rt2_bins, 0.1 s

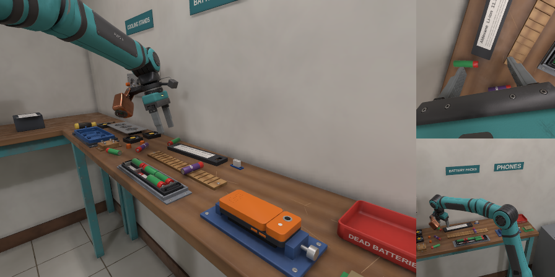R 614 516 82, 17 -17 -97, -68 -74 1, 80. Camera 343 -256 271, 48 83 -28, 86 -51 -4

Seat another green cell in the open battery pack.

0 132 135 124 127 128 121 69
